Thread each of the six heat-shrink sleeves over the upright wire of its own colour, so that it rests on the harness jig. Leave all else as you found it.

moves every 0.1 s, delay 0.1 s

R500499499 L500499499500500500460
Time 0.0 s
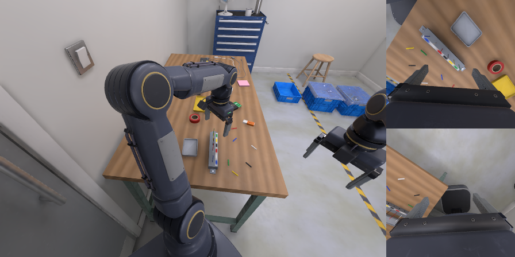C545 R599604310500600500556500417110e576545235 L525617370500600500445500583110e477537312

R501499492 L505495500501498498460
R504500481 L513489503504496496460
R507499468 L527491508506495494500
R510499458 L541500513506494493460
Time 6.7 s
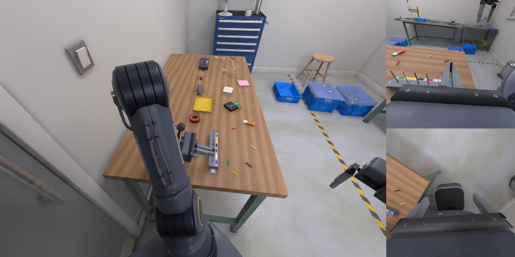C545 R605604286500600500556500417110e576538214 L521627343596526489488500401005e475540319

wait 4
L500500499500500501500
L500501500501499504500
L500502500501499507500
L500503499501500508500
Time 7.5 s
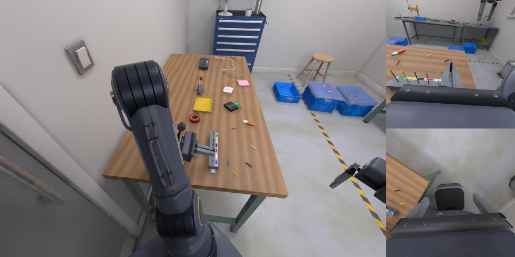C545 R605604286500600500556500417110e576538214 L521627343595530490489500401005e475539316

L500503498501500506500
L499503499
L499503499
hold
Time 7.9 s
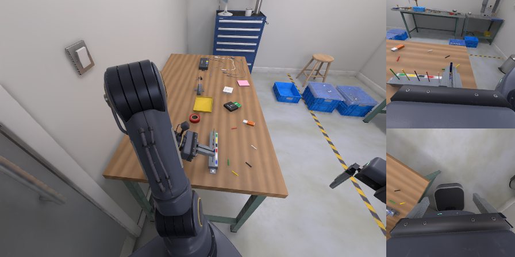C545 R605604286500600500556500417110e576538214 L521629343593536490489500401005e475538314

L500501499
L500501499
L500501499
L499501499
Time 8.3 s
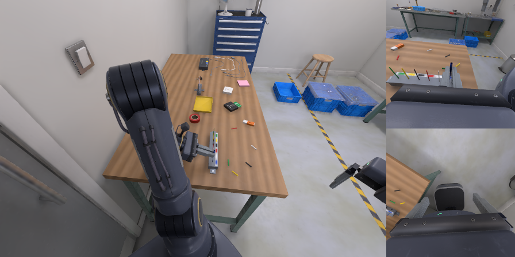C545 R605604286500600500556500417110e576538214 L521630343593536490489500401005e475538315

L499501498
hold
L500502499
L500503499
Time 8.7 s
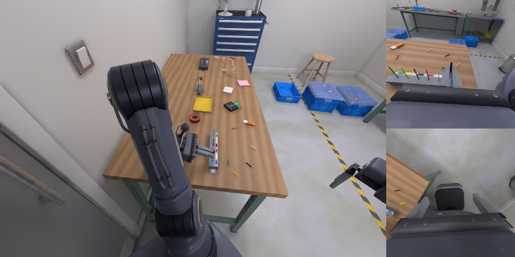C545 R605604286500600500556500417110e576538214 L521630343593536490489500401005e475539316

L500504499
L499504499
L499504499
L500504499
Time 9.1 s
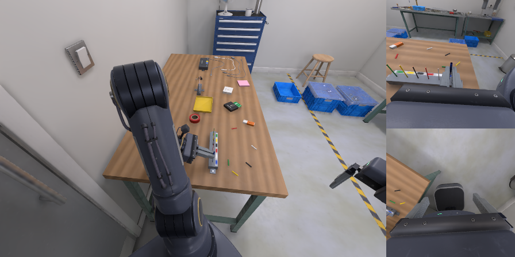C545 R605604286500600500556500417110e576538214 L521632343593536490489500401005e475540318

L500505499
L499505499
L499504499
L500504499
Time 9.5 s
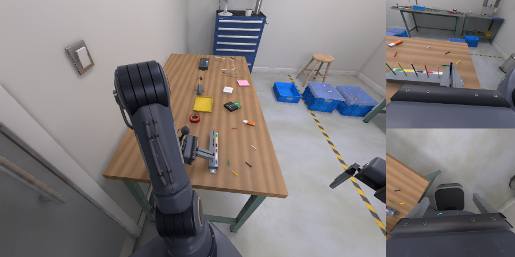C545 R605604286500600500556500417110e576538214 L521635343593536490489500401005e475541321

L500504498
L500504499
L499504499
L499505499
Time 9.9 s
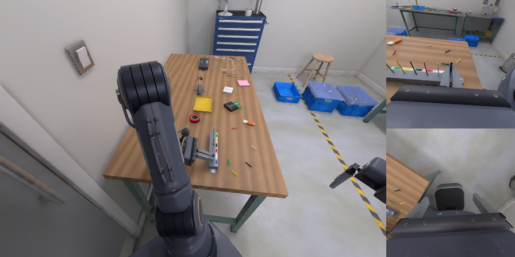C545 R605604286500600500556500417110e576538214 L521637343593536490489500401005e476542323

L499505499
L500504499
L500504499
L500504499
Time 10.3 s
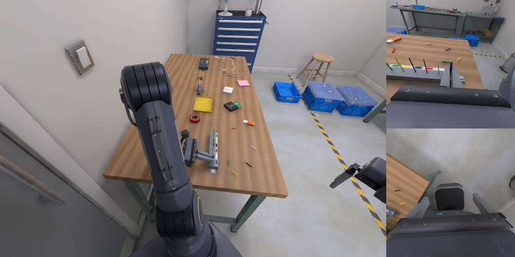C545 R605604286500600500556500417110e576538214 L521639343593536490489500401005e476544326

L499503499500500500511
hold
hold
hold
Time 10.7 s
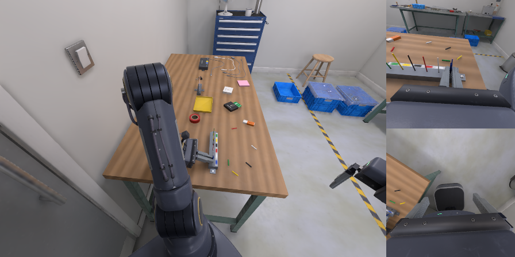C545 R605604286500600500556500417110e576538214 L521640343593536490489500401016e476544327

hold
hold
L500485498501501501500
L501471499502503503500
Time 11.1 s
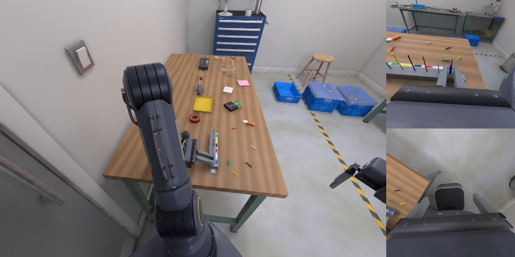C545 R605604286500600500556500417110e576538213 L521640343592537490489500401016e476543324

L505465500507507512500
L511466504512512521500
L519473509516514526500
L527484513516514527505
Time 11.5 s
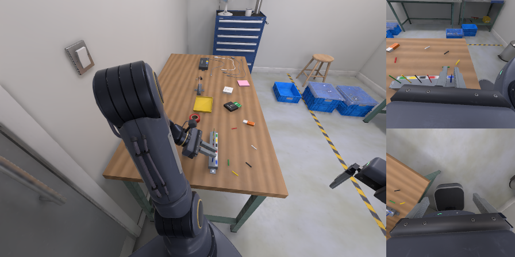C545 R605604286500600500556500417110e576538214 L525626345580558484475509404016e472535299

L534492517516514527500
L539499519516513526500
L543505521516513526500
L545509522516514526500
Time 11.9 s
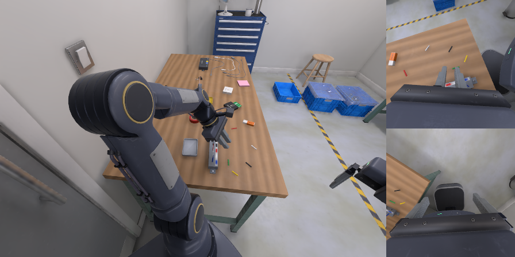C545 R605604286500600500556500417110e576538214 L540623353547587488450516415021e473536306

L544513522516514526500
L542517521516513526500
R499499499 L539520519517513526500e557523548
L536522517516513526500
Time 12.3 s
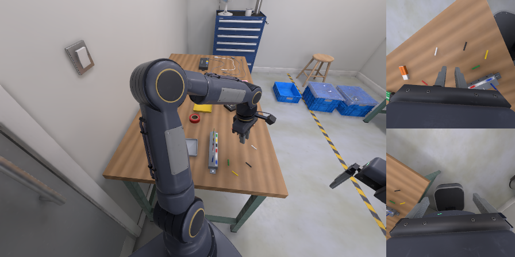C545 R605604286500600500556500417110e576538213 L560629362510599505428510431021e492544329

L528525514512510520500
L519526510508506513500
L508522506504503507500
L501515502
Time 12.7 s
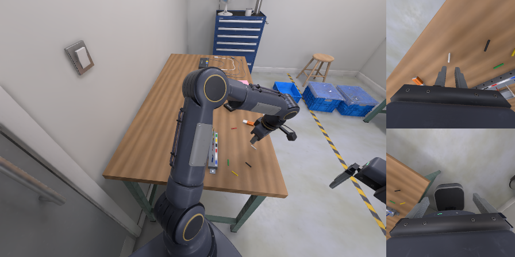C545 R605604286500600500556500417110e575538213 L572639368486597521418501442021e511552336

L498508500
hold
hold
hold
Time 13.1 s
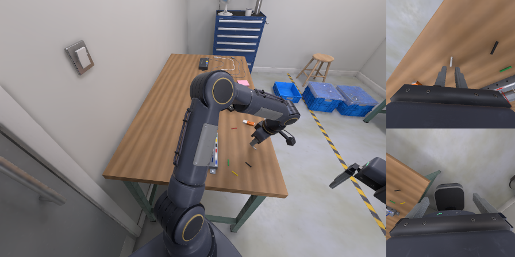C545 R605604286500600500556500417110e575538213 L572643368485597521418500442021e512553337

hold
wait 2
L499504499
L499509500
L499510500
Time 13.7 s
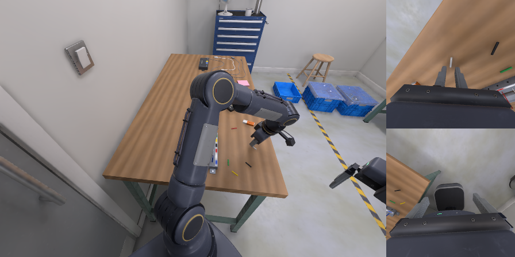C545 R605604286500600500556500417110e575538213 L572645368485597521418500442021e512553337

L499508500
L500507499
L500506499500500500480
hold
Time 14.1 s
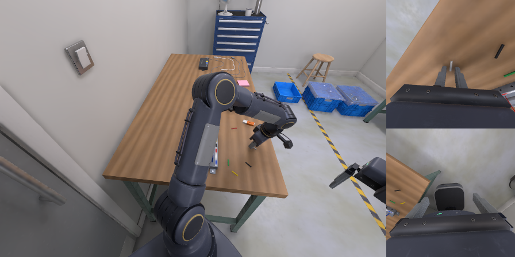C545 R605604286500600500556500417110e575538213 L572648368485597521418500442021e514554338

hold
hold
hold
hold
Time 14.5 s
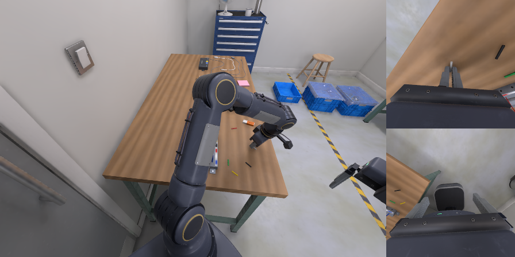C545 R605604286500600500556500417110e575538213 L572648368485597521418500443005e514554338

hold
hold
L499490499
L498478499499499497500
L493467497493494488500
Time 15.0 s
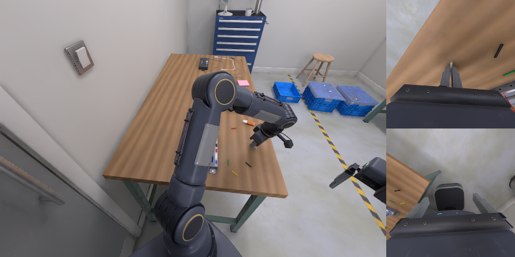C545 R605604286500600500556500417110e575538213 L571644368487597520419501442005e511553337

L486463494487490479500
L475466491484488473500
L467472487483487472500
L459477484483487473500
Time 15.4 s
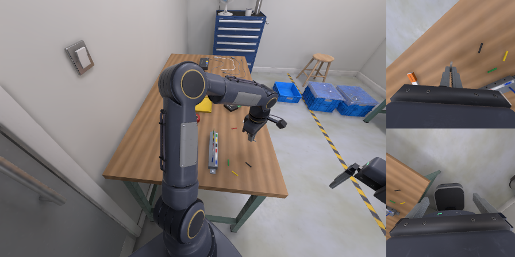C545 R605604286500600500556500417110e576538213 L562630365520598500432514428005e487543328

L454482482483487473500
L450487481483487473500
L449490481484487473500
L451493482484487473500
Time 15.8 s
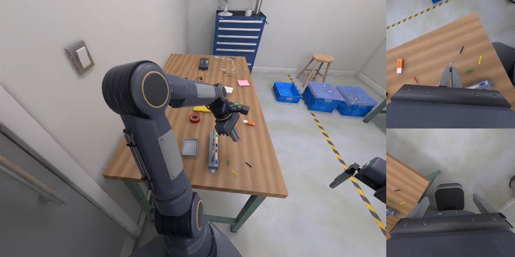C545 R605604286500600500556500417110e576538214 L542625357557581485454517413005e474536308

L454496483483487472500
L463499486484488472500
L469501489484487472500
L479503493486488476500
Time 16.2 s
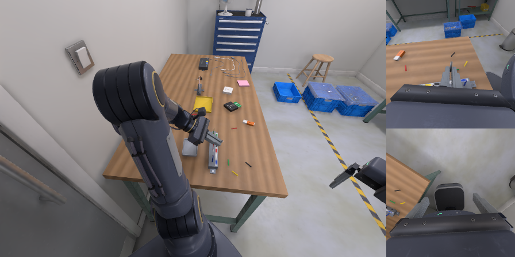C545 R605604286500600500556500417110e576538214 L525624352587547484478509403005e474537310

L488504496489491481500
L495505497493495488500
L499505498496497493500
L500503499498498497500
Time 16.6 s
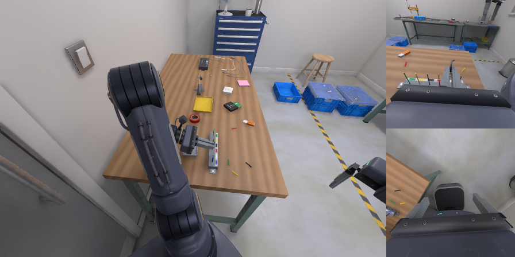C545 R605604286500600500556500417110e576538214 L522626351596526489488501401005e472542321

hold
hold
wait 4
L499500498
L499502498501501501500
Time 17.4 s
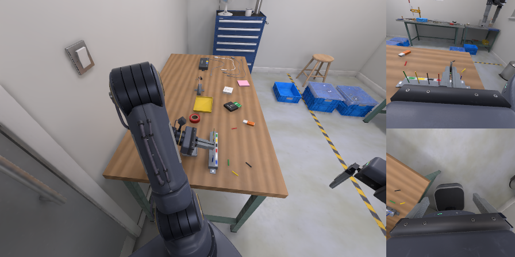C545 R605604286500600500556500417110e576538214 L522627351596526489489500401005e472542322

L500504498
L500504499500500501500
L500504499
hold
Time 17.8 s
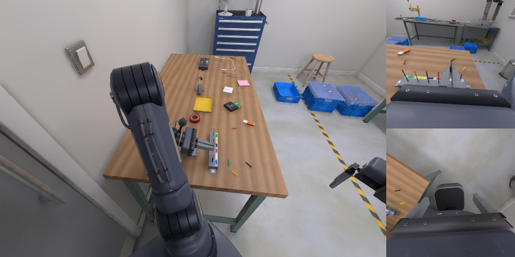C545 R605604286500600500556500417110e576538214 L522629351596527489488500401005e472543323

L500501499
L499501499
L499501499
L499501498
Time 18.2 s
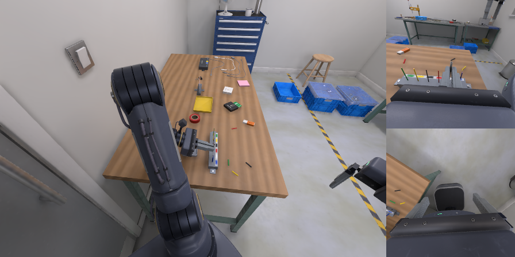C545 R605604286500600500556500417110e576538214 L522630351596527489488500401005e472543324

L500502498
L500503499
L500504499
L500505499
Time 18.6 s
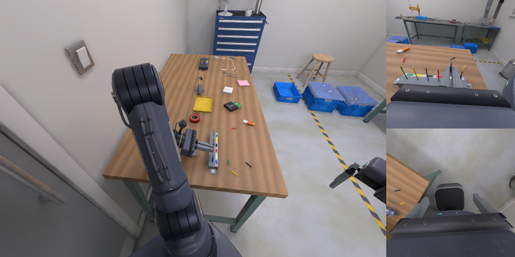C545 R605604286500600500556500417110e576538214 L522631351596527489488500401005e471544325

L499504499
L499504499
L499504498
L500504498
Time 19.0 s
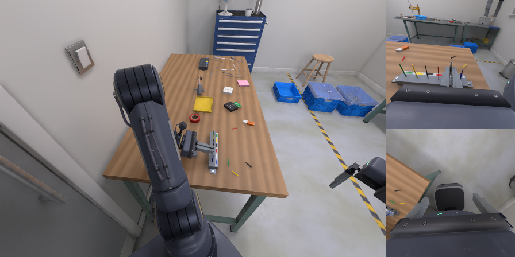C545 R605604286500600500556500417110e576538214 L522633351596527489488500401005e471545327

L500505499
L500504499
L499504499e495504503
L499504499
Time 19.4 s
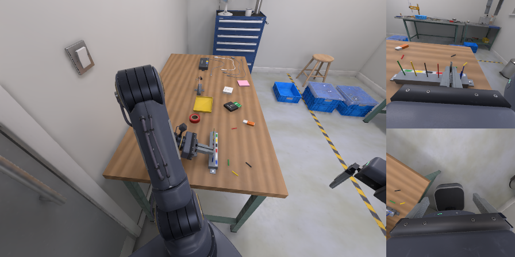C545 R605604286500600500556500417110e576538214 L522636351596527489488500401005e470547329

L500504499
L500504499
L500503498500500500511
hold
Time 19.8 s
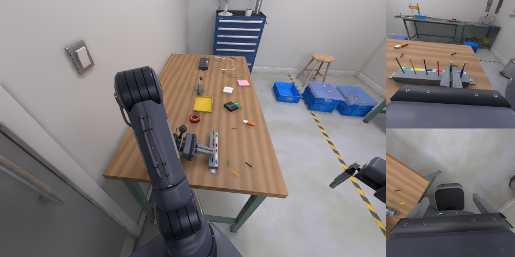C545 R605604286500600500556500417110e576538214 L522638351596527489488500401005e469548331

hold
hold
hold
hold
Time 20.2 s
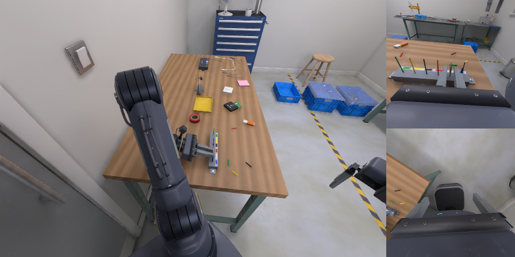C545 R605604286500600500556500417110e576538214 L522638351596527489489500401016e469548331

hold
hold
L499486499500500501500
L500472500500500503500
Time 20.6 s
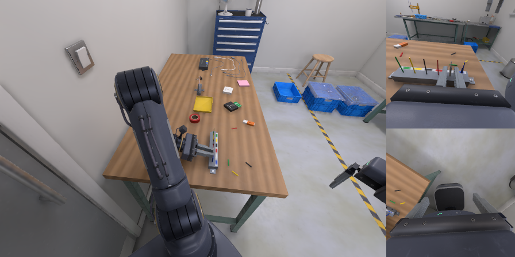C545 R605604286500600500556500417110e576538213 L522636351595528489489499401016e470547328

L504465504500499513500
L509465511499497524500
L515473521499495530500
L520484531499494531505
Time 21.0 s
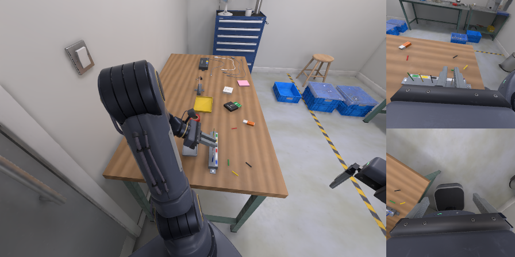C545 R605604286500600500556500417110e576538214 L526622356583556492493496400016e475535305

L525495539498494531500
L529502544499494530500
L531508545499495529500
L531514545499494529500
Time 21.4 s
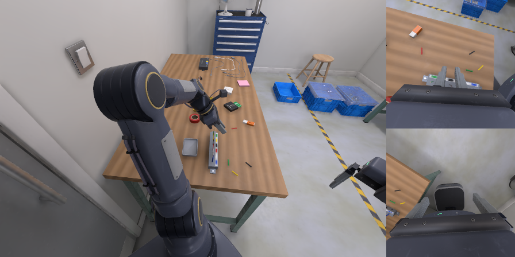C545 R605604286500600500556500417110e576538214 L538622374551586495503493400021e475538315

L529519543499494529500
L527523541499495530500
L524528536499494532500
L519529529499494532500
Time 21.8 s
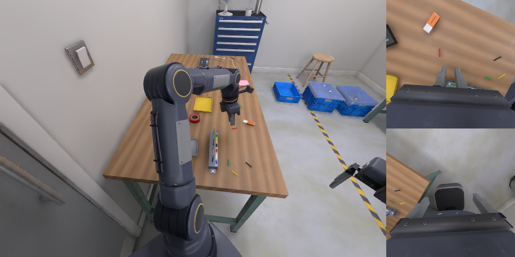C545 R605604286500600500556500417110e576538213 L550631392510599496514495401021e492551339

L511525517500495528500
L504521507500496523500
L500517501499498515500
L499513499499499508500
